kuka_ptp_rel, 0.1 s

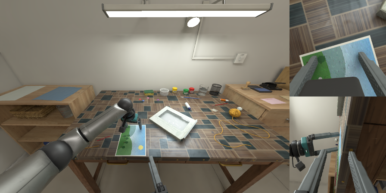R joints -37 -2 -17 112 -12 14 -90, 328 -24 10, 96 27 0, 0 0 -100, 42. L joints 52 22 -54 83 41 -85 34, 529 76 16, 34 -7 -94, -18 -98 1, 80. Torso joints 146. Camera 100 1 481, 87 1 -50, 1 -100 0

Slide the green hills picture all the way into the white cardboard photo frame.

L: PTP_REL {A1 -0.23, A2 -0.09, A3 -0.12, A4 0.00, A5 -0.20, A6 0.18, A7 0.14}
